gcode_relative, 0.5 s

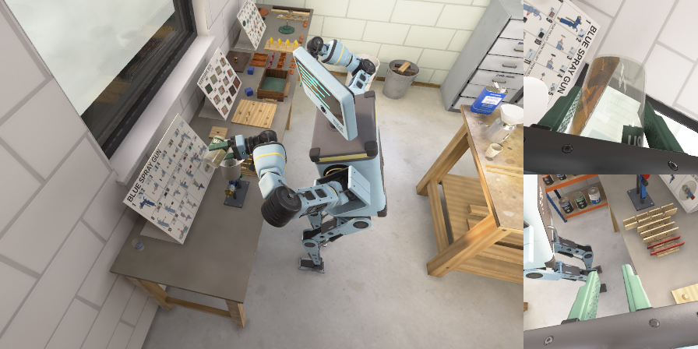R 262 -410 1165, 9 73 -67, 99 -11 1, 30. L 538 241 1266, 93 32 -17, 8 27 96, 74. Base. Camera 218 911 2079, 12 -59 -79, -98 -21 1

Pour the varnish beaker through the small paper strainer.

T2 G91 G1 X-0.8 Y-1.2 Z1.2 A1.9 B-0.5 C0.0 S68.6
